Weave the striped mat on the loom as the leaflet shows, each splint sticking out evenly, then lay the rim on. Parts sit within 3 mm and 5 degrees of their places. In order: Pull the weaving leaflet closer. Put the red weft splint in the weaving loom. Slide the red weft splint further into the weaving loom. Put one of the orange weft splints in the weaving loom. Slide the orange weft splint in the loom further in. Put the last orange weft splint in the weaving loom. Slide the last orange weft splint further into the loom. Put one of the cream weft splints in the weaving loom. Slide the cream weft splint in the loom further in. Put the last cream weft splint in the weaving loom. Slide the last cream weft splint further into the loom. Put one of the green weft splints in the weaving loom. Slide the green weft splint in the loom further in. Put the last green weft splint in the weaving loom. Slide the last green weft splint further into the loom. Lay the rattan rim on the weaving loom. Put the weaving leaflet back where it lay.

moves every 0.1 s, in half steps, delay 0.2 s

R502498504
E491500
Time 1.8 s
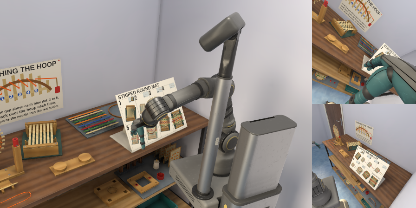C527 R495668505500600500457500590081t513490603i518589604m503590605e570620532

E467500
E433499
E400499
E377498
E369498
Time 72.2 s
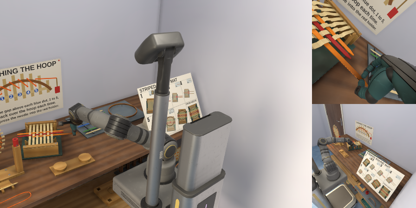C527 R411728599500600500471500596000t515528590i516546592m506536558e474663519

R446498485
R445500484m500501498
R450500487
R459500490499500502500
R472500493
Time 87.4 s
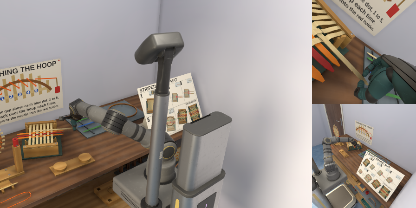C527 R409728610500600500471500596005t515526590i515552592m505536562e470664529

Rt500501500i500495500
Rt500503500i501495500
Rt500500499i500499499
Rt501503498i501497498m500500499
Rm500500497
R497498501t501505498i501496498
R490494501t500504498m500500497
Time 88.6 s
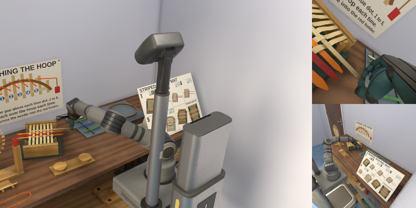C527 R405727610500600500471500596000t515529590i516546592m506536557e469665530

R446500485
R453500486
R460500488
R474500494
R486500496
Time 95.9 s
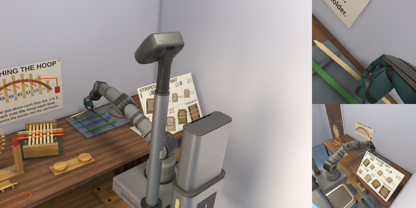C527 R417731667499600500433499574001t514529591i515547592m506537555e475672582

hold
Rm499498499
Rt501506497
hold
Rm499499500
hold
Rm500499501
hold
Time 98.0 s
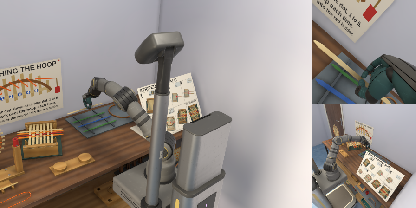C527 R420715643498600498442500582000t514529591i515547592m505534554e477654561

R517502364493532500500
R517502364494532499500e523498377
R516504366496532500500e523510377
R512514377496530500500e517522387
R504526394496526500500
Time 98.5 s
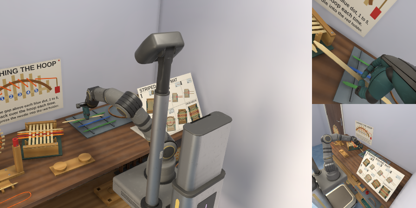C527 R423716615496600495462503592000t514529591i515547592m505534554e483648537

R496538428
R489544459
R491534483
hold
hold
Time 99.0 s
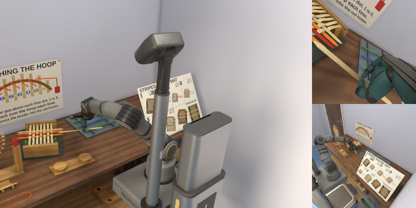C527 R423722598495600494474505597000t514529591i515547592m505534554e485652520

hold
R499500502
hold
R496504502499502502500
R492512502
R487516502498502503500
R487514499
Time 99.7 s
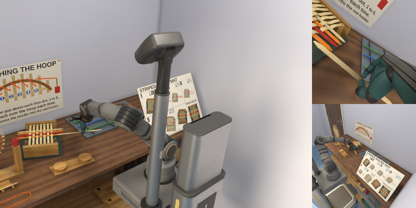C527 R422724598495600493475505597000t514529591i515547592m505534554e484653520

R485510498
R486506496
R484504495
R481500496
R481500496
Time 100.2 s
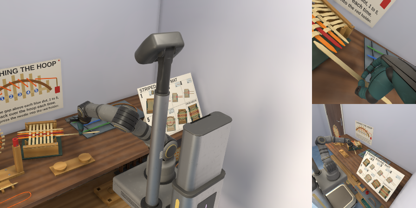C527 R420726597494600493475506597000t514529591i515547592m505534554e481655520

R481502496
R481504496
R481506496
R481504496
R480502495
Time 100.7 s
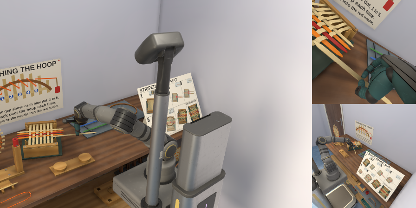C527 R415727596494600492475506597000t514529591i515547592m505534554e479657520

R478500494502500501500
R474498494
R478498494
hold
hold
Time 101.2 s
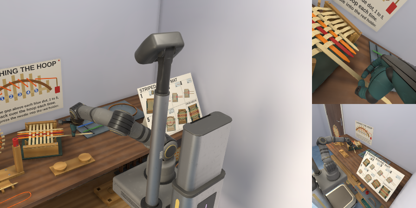C527 R411727594494600493475505597000t514529591i515547592m505534554e477659520

hold
hold
hold
hold
R500498504
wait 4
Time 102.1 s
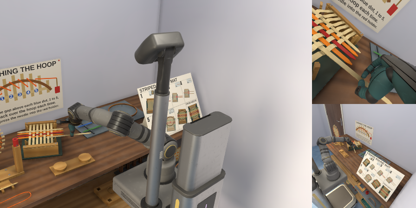C527 R409727594493600493475505597000t514529591i515547592m505534554e476660520

R489500498
R476500493
R462500489
R457500486
R453500486
R453500486
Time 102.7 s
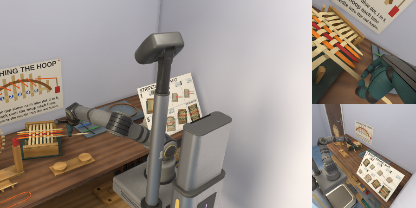C527 R407727593493600493475505597000t514529591i515547592m505534554e475662520

R454500487
R459500487
R473500491
R484500495
hold
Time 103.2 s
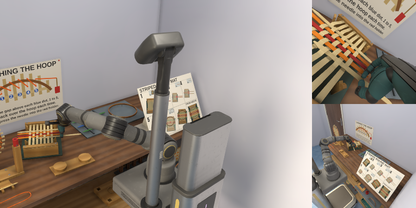C527 R397727590494600493476505597000t514529591i515547592m505534554e471666522

hold
hold
R502498501
R502496501t500502499i500498499
Rt500499500i500501500
R502494501
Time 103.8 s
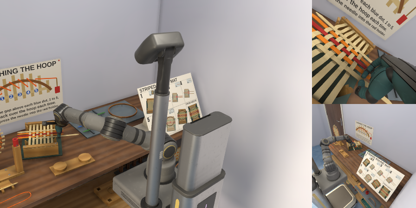C527 R395727589494600493475505597000t514529591i515547592m505534554e470667522

Rt500498500i500502500
R503494502t500495500i499507500m500500503
R510486503501500498500i499507500m500501505
R521476508t500497500m501502506
R547480514505496496500m501502505e521480484
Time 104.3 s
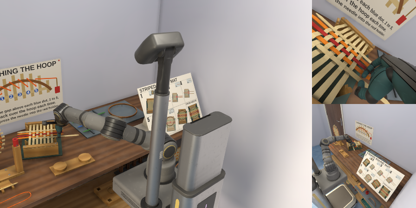C527 R395727589493600493475505597003t514527591i515549592m505534554e470667522

R574492520507494492500m500501504
R592504526510492492500
R594512525510494492500
R571520518507494492500m500501501
R542526511
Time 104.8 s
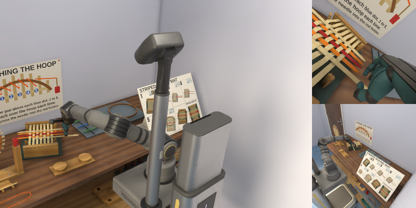C527 R405724592497600497473502596009t514524591i514555592m505536562e475663519

R518524506
hold
hold
hold
hold
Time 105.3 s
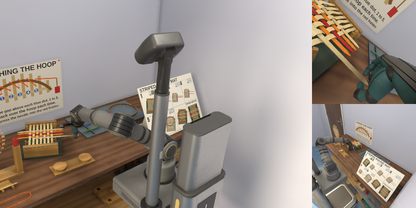C527 R414728594500600500470500596010t514524591i514555592m505537563e478660517

R500498504t500503500i500497500
R499498506t501505500i501494500
R500500507
Rt500503500i501494500
Ri501494500
R501498503t500501500i501494500
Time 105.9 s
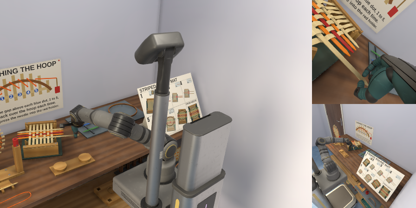C527 R414729595500600500471500596004t515527591i515550592m505537563e478660517

Rt500498499i500498498
Rt500501498i500498497m500500498
Ri500498497m500500497
R499500502t500504498i500497499
R493496500t501504499m500500497
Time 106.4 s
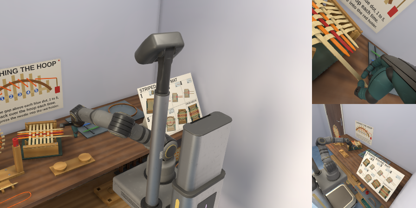C527 R414728595500600500471500596002t515527590i516546591m505537562e478660518

R485492498
R471492494m500500497
R459494490i501496499
R450498487m500500497
R446498485
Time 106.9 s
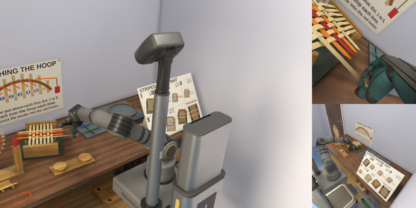C527 R412728595500600500471500596001t515528590i516546592m505537558e477661518

R446500485
R449498484
R456500488t500505498i500496497
R467500492501500503500
R480500495
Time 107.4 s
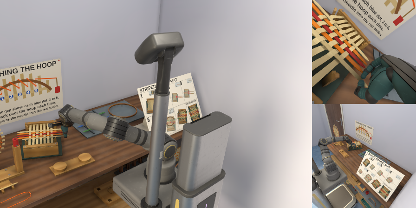C527 R401727591500600500471500596001t515528590i516545592m505537555e472666519

hold
hold
R501500503500500500500
hold
hold
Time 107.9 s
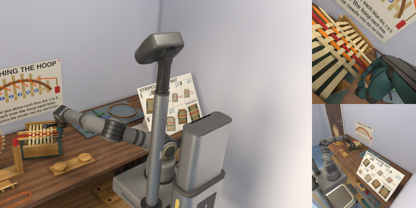C527 R397727590499600500471500596001t514528590i516545592m505537555e470668520

R502498501t501503499i501498499
R500496500t500501500i500500501
R501494498t500499500i500501500
Rt500498500i500502500
Rt500497500i500503500
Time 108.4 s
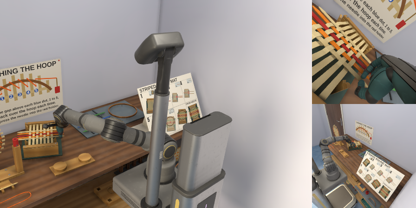C527 R397727590500600500471500596001t515528590i516546592m505537555e470668520

R502494501t500495500i499508500m500500502
R503480506t500498500i499506499m500500504
R509466512500498500500t500501500m500500505
R530468536500492500500t500502500m500500505
R555480565500484500500e520456521
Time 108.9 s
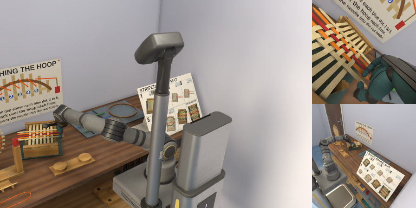C527 R397726590500600500471500596008t514524591i515552592m505537557e470668520

R577496587500480500500
R589506598500476500500m500500501
R592512600500474500500
R593514603501474498500
R593514603501474498500
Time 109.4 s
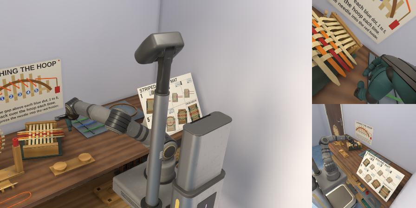C527 R407723602499600500461500592007t514526591i515553592m505537562e475659525

R593514603501474498500
R594514604498474499500
R593514603500474500500
R589514601500476500500
R584518593502476501500e546490592
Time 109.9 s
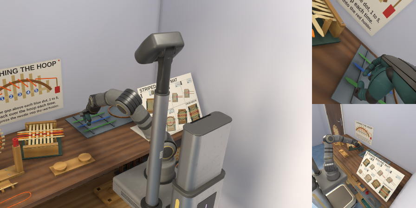C527 R425726623501600500445500583007t514526591i515553592m505537562e484647544

R565528571
R541536545500488500500
R520530521
hold
hold
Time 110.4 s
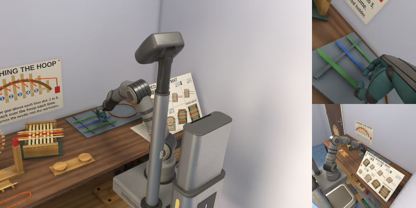C527 R440731639500600500434500575007t514526591i515553592m505537562e491644562

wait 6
R500500500
hold
hold
R497512501501500503500
R497524501
R497532501
